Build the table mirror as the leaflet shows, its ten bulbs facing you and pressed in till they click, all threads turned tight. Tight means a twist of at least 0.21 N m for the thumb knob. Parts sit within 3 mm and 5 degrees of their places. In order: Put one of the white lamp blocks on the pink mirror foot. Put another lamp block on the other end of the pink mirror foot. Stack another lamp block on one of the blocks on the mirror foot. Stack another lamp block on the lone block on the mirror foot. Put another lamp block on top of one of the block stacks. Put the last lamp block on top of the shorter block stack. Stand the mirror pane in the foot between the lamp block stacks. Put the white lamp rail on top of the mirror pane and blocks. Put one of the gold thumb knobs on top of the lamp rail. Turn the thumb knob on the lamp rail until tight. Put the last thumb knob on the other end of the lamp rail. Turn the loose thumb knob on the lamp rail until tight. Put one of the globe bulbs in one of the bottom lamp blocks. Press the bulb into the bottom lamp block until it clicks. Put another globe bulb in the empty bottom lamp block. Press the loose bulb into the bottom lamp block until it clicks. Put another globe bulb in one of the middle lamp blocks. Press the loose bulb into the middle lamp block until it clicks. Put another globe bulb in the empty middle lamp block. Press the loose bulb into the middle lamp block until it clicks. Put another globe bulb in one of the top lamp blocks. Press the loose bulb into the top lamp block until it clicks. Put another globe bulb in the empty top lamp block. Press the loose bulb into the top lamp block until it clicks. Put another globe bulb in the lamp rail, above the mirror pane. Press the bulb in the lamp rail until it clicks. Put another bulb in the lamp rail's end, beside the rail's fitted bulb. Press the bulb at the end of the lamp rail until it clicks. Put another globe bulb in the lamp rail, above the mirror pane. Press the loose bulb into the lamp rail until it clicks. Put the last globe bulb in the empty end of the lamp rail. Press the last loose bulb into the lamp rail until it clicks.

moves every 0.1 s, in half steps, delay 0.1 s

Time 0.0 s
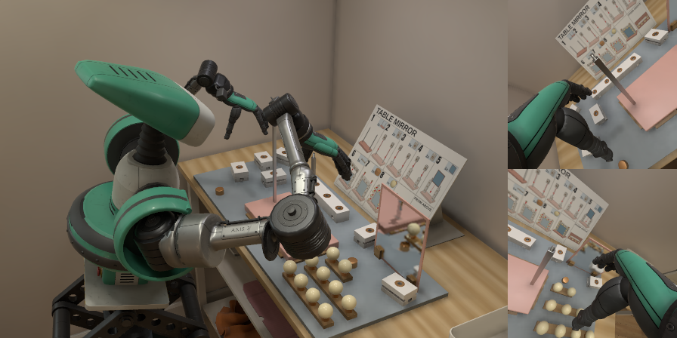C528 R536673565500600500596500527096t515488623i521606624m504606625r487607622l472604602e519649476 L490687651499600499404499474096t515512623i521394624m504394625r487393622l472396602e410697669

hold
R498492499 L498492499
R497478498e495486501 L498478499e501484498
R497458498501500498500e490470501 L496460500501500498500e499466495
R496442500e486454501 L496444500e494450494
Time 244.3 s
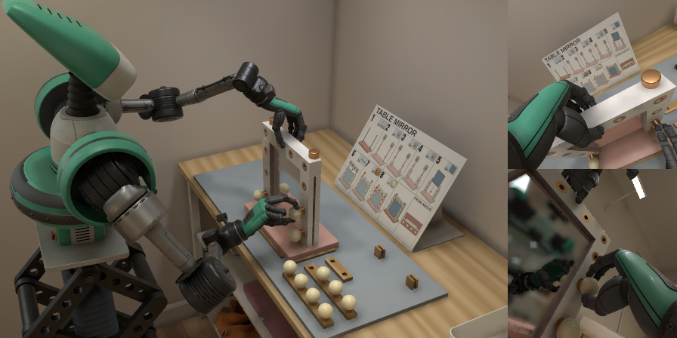C528 R521712583597521516520402503030t515525624i524570625m506571625r490542556l478542551e472699494 L521676613507598482409499458030t515476624i521431625m505430625r487430622l473430609e431664656

Rt500499500i500502499m500502499
Rt500498500i500503500m500502500 Lt503472491i500515496
Rt500491500i500506500m500507500r500500503l501498502
R496498498t500492500m500506500r500499504l500499503
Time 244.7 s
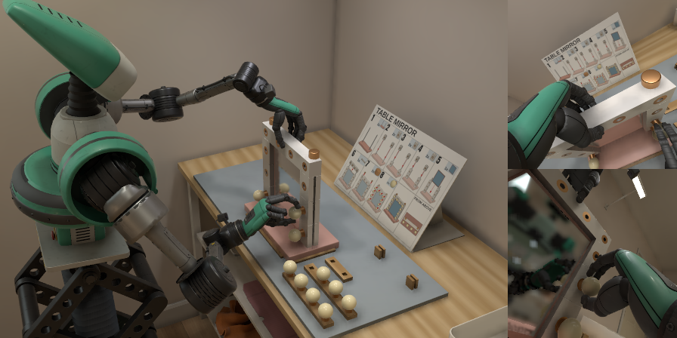C528 R522712584597521516520402503037t515522624i524574625m506574625r490542557l478541552e472699494 L521676613507598482409499458030t515476624i522431625m504430625r487430622l473430609e431664656

R483496490m500503500r500497505l501498506
R468490483r500499505
R467478482r500500504l500500503
R475470484r500501503l500500502
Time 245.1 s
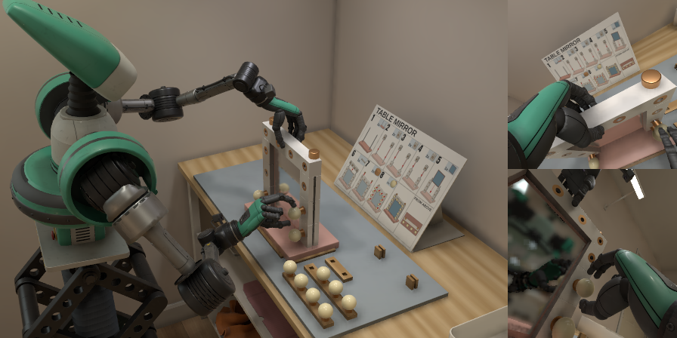C528 R517710581597521516521402503046t515516624i524577625m506578625r490540563l479540557e471698491 L521676613507598482409499458030t515476624i522431625m504430625r487430622l473430609e431664656

R490470493r500500502l500500502e508488488 Lt502473491i499514496
R506474501r500500502
R520480509 L500500500
R524484514 L496500498
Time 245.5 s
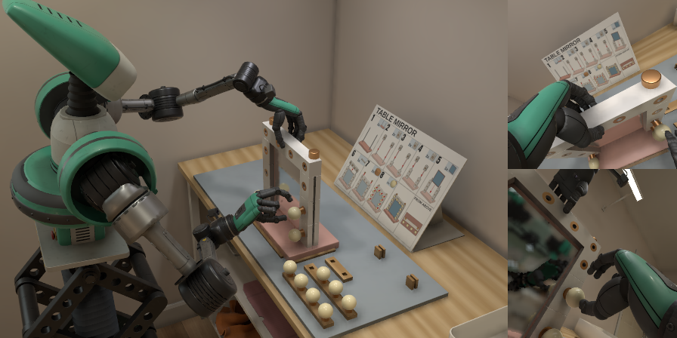C528 R517705581597521516521402503046t515516624i524577625m506577625r490541566l478540559e473696490 L521676613507598482409499458030t515476624i522431625m504430625r487430622l473430609e431664656

R524488514 L495500497
R523488511t502502500 L493500497
R524490509t505506500 L493500497t502473491i499516495m500509497
R524492509t507509501 L493500497t502472491i499518495m500510497
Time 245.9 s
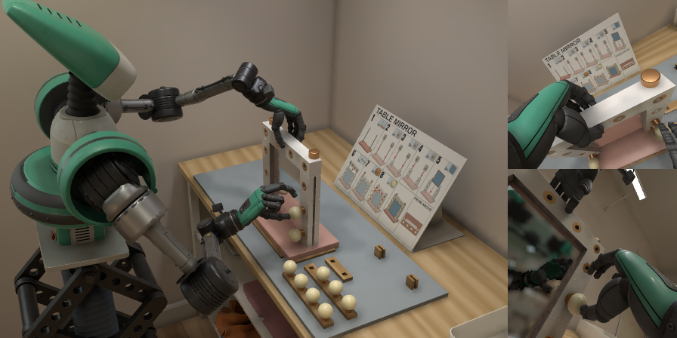C528 R519703582596523516522403504055t508508623i524577625m506577625r490541566l478540559e473696491 L520676613508598482409500458030t515474624i522429625m504429626r487428622l473429609e430664657

R523494508t509513501 L494500495t502471490m500511497
R524494505t511514501 Li498520495l500502499
R522496504t512516501 Lt502473490
Rt514518501 Lt502475491i499519494
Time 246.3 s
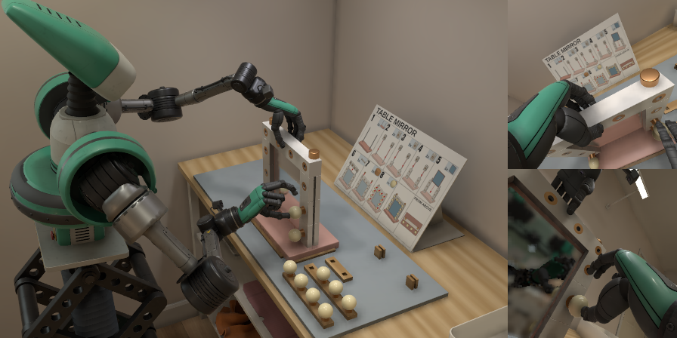C528 R519703583596524515524403505055t508507623i524577625m506577625r490541566l478540559e474696491 L520676613508598482409500458030t515473624i521428626m504428626r487427622l473427609e430665657

Rt515521500 L495500497t502477493i500519495
Rt517522500 Lt501478493i500518495m500511497l500503500
Rt518523499
Rt518525499 Lt501479493
Rt519526498
Rt519527497 Lt502476492i499519495m500512496
R517496501t520528497 L496500498t502473490i498520494
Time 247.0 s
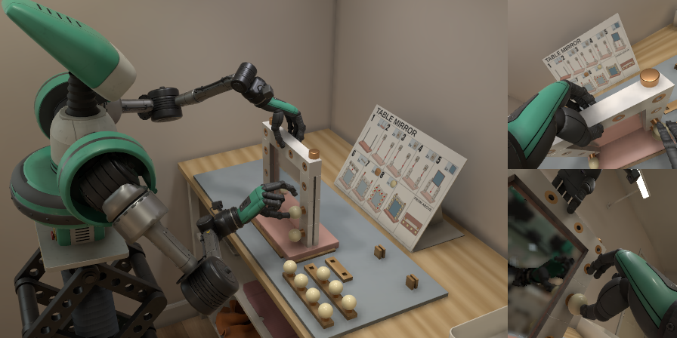C528 R519703583596525515524403505053t510510624i524577625m506577625r490541566l478540559e473696491 L520676613508598482409500458030t515473624i522428626m504428626r487427622l473427609e430665657

R500504491t521529496 L504500502
R487510481503498495500t520529495 L507500503r501507498
R485510475497498505500t516527494 Lt503470489i500521494m501512496l500503500
R500510467487496523500t504513497e504476453 Lt503466487
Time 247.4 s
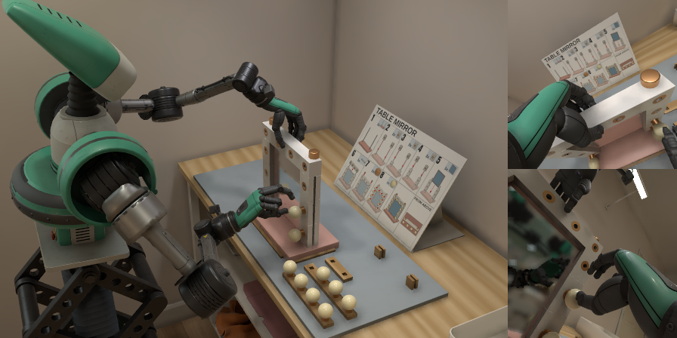C528 R517705579595526516525403506026t530536621i524577625m506577625r490541566l478540559e472696487 L521676613507598482409499458030t515476624i521431625m504430625r487430622l473430609e431664656

R520516458475494543500t489486503e511456434 Ll500502500
R538518454465492559500t485479504e515438427 Lt502467488i499518495m500509497r500504499
R548520454463492564500t488482503e515430432 Lt502468489i499517495
R549520457462492566500t494491501e516428443 Lt502470490i499516496m500508498r500503499
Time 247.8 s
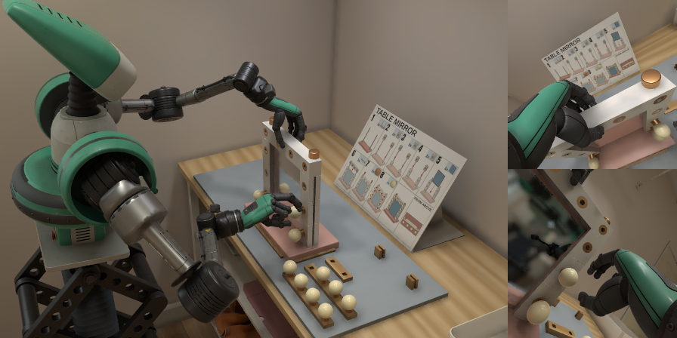C528 R522710571579560511556422527042t517520624i524577625m506577625r490541566l478540559e475685474 L521676613507598482409499458030t515476624i522431625m504430625r487430621l472430609e431664656

R549522457464492567500e519430456 Lt502473491i499514496
R549522457463492569500t499498500 Lt501475492i499513496m500507498
R549526457463492569500 Lt501477493i499512497m500506498r500502500
R550524460463492569500 Lt501478494
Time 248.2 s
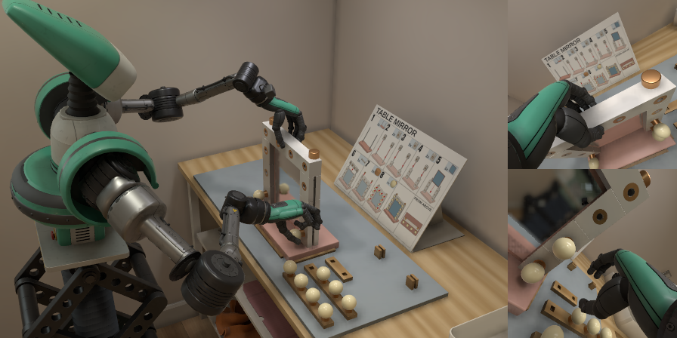C528 R530715562549587497579457544046t515517624i524577625m506577625r490541566l479540559e478675468 L521676613507598482409499458031t515476624i522431625m504430625r487430621l472430609e431664656

R547526462464492567500 Lt501476493
R545526466464492567500 Lt501475493i499513497m500507498r500503499
R538528471463492569500 Lt501474492i499513496
R528532482466492562500 Lt502472492i499514496
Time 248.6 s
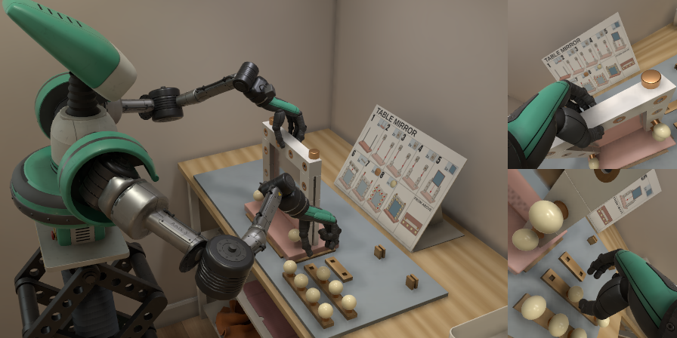C528 R539721553501596471583515553046t515516624i524577625m506577625r490541566l479540559e485668475 L521676613507598482409499458031t515476624i521431625m504430625r487430622l472430609e431664656

R515542492479494541500e526502557
R506544496488496521500 Lt502471491
R502526496
Lt502473491
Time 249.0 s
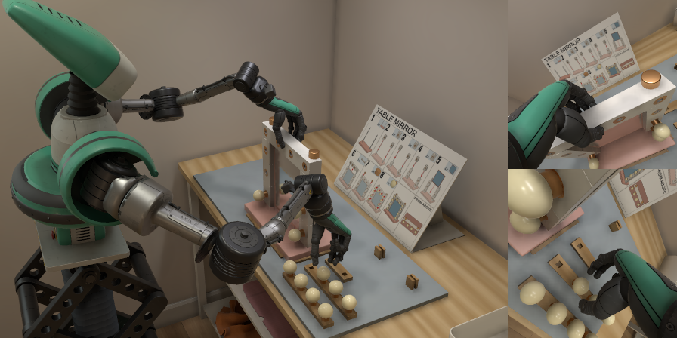C528 R540728552484591461576537553046t515516624i524577625m506577625r490541566l479540559e489669483 L521676613507598482409499458030t515476624i521431625m504431625r487430621l472431609e431664656

hold
hold
R498516499t500505500i500496500m500496500
R497530496502498501500
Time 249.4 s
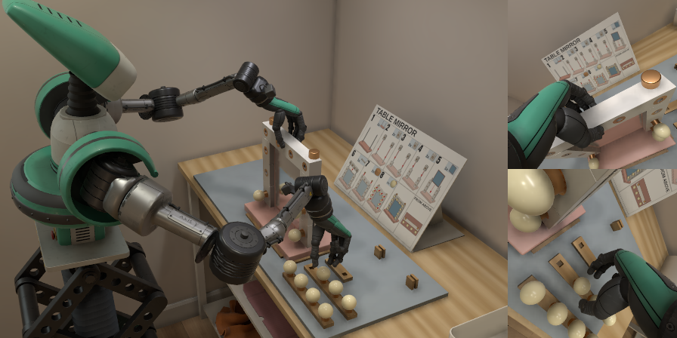C528 R540729552484591461577536553044t515517624i524576625m506577625r490541566l479540559e488669483 L521676613507598482409499458030t515476624i521431625m504431625r487430621l472431609e431664656

R496534494t500505500i500496500m500496500 Lt502472491
R498524495t500504500i500496500m500496500
R499516497t500504500m500496501
R498506499t500504500i500496501m500496501
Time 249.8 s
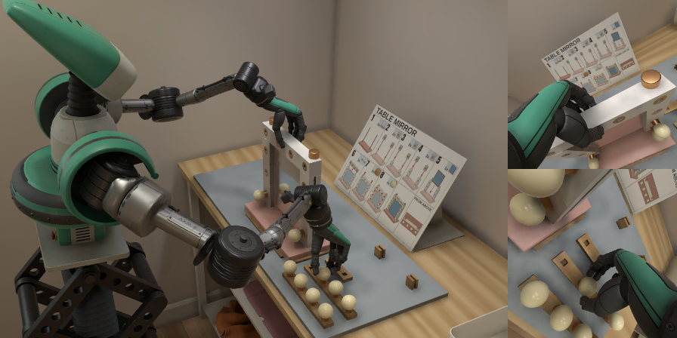C528 R540735551484591462576536554033t515523624i524571625m506571625r490541566l479540559e488671482 L521676613507598482409499458030t515476624i521431625m504431625r487430621l472431609e431664656

Rt500504500i500496500m500495500
Rt499500500i500495500m500497500
Rt500504499i500497499m500497499
Rt501513497i499495499m500494498r500500498l500500498
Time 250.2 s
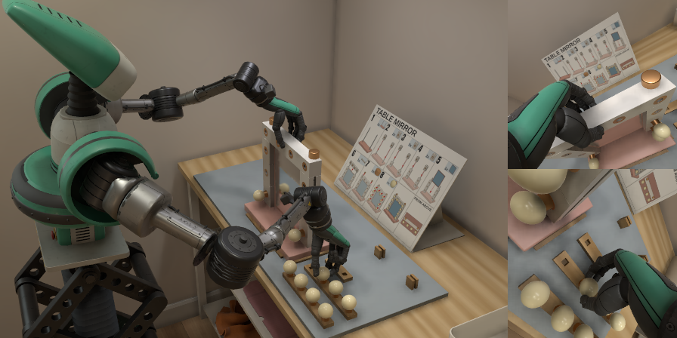C528 R540735551484591462576536554030t515523625i524567625m506568626r490541566l479540559e487671482 L521676613507598482409499458030t515476624i521431625m504431625r487430621l472431609e431664656

Rt502522494i499492498m500491497r500500497
R500496500t502524493i498490497m500489496l501500497
R502484501i498488497m499488496r500500497
R498468504502500496500r500500497l501501498
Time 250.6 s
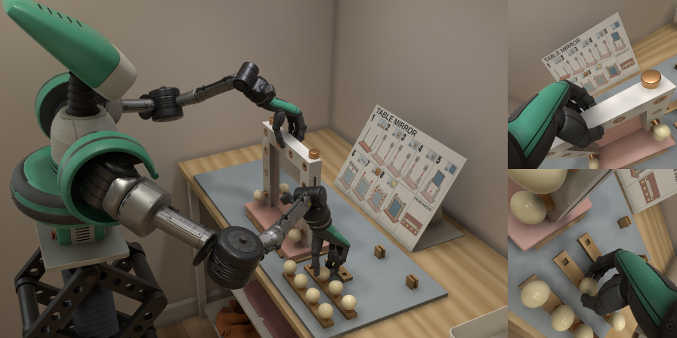C528 R540734550484591462576536554027t516526624i524567625m506568625r490541563l479540556e487671482 L521676613507598482409499458030t515476624i521431625m504431625r487430621l472431609e431664656

R482446509506500487500l500500498
R462432515509500476500r500500497l500500498
R435428525515500459500
R412436536520498443500t501523493r500501497l500501498
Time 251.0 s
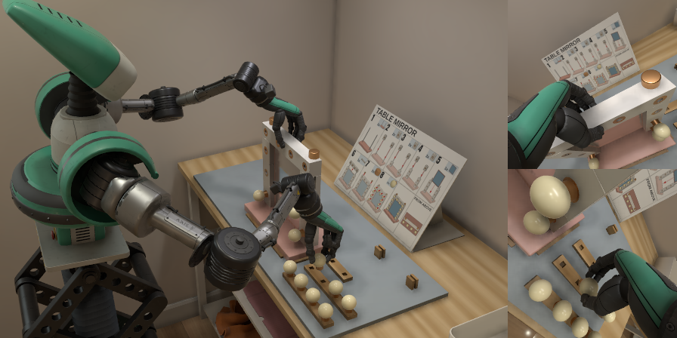C528 R534722553499595467581520556026t516526624i524567625m505567625r490540559l479540554e485668475 L521676613507598482409499458030t515476624i521431625m504431625r487430621l472431609e431664656

R398442547525498434500
R397448558525498434500
R407458575525498437500r499501498l500501498e501546536
R414470592524498440500e511562574
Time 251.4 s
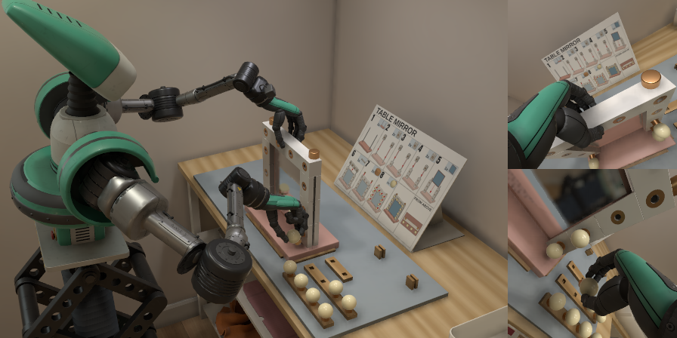C528 R516711565542589484578474556026t515526624i524567625m505567625r490542557l478541552e482673473 L521676613507598482409499458030t515476624i521431625m504431625r487430621l472430609e431664656

R428484605520498448500e512572605
R437496614518500453500e505574624
R448504619516500457500e497564632
R452508621514500460500e489552632
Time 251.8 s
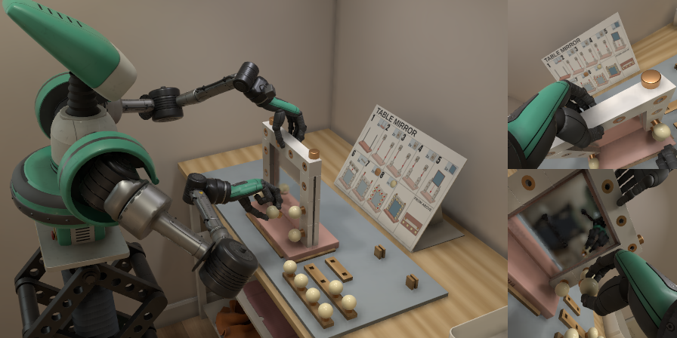C528 R504708587569572495564442551026t515526624i524567625m505567625r490542556l478542551e483686496 L521676613507598482409499458030t515476624i521431625m504431625r487430621l472431609e431664656

R457512619514498462500e479542627
R459512620513498464500e471532626
R461512621513498464500e450538616
R461510621514498465500e424548605
